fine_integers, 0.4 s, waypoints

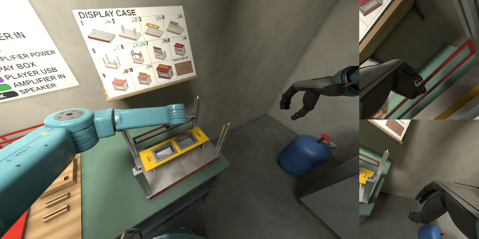R 439 -361 371, 0 0 -100, 100 0 0, 36, tips 15 21 124, 21 72 125, 4 72 126. L 562 68 166, 10 9 -99, -87 -48 -13, 0, tips 15 -38 124, 21 -52 125, 4 -53 125. Base. Head 0 45. Camera 120 0 646, 71 0 -70, 0 -100 0
43914,-36051,37070,-22187,-22223,-23,3594,1481,2112,12437,2112,7191,12545,426,7223,12567,56218,6762,16621,-26021,15253,-603,0,1478,-3842,12370,2149,-5233,12468,379,-5264,12524,0,0,0,9,7796

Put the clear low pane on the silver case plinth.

43901,-36051,37058,-22186,-22222,-24,3596,1492,2093,12438,2108,7120,12546,429,7229,12564,56213,6729,10449,-25944,15242,-546,0,1585,-5153,11928,2047,-4548,12181,471,-4728,12308,0,2,1,32,7788
